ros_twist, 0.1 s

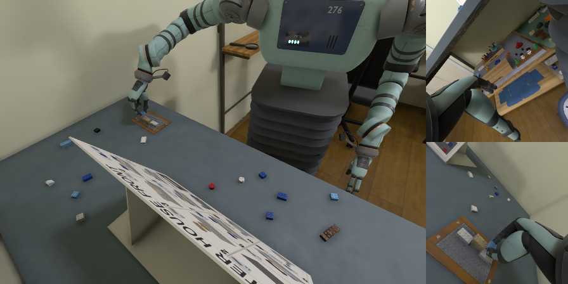R 291 -523 844, 1 0 -100, 96 -29 1, 4, tips 13 28 104, 13 51 105, 6 38 53. L 174 250 641, 0 0 -100, -100 0 0, 81, tips 13 10 103, 18 -89 104, 3 -90 105. Base. Camera 777 -3 1286, -66 -31 -68, -40 92 -4

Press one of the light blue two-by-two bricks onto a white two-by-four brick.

right_twist: {linear: {x: -0.007, y: -0.014, z: -0.048}, angular: {x: 0.01, y: 0.03, z: -0.05}}
right_gripper: {position: 0.000}
right_thumb: {thumb_x: 0.000, thumb_y: 0.000, thumb_z: 0.000}
right_index: {index_x: 0.000, index_y: 0.000, index_z: 0.000}
right_middle: {middle_x: 0.000, middle_y: 0.000, middle_z: 0.000}
left_twist: {linear: {x: 0.000, y: 0.000, z: 0.000}, angular: {x: 0.00, y: 0.00, z: 0.00}}
left_gripper: {position: 0.081}
left_thumb: {thumb_x: 0.000, thumb_y: 0.000, thumb_z: 0.000}
left_index: {index_x: 0.000, index_y: 0.000, index_z: 0.000}
left_middle: {middle_x: 0.000, middle_y: 0.000, middle_z: 0.000}
cmd_vel: {linear: {x: 0.000, y: 0.000}, angular: {z: 0.00}}
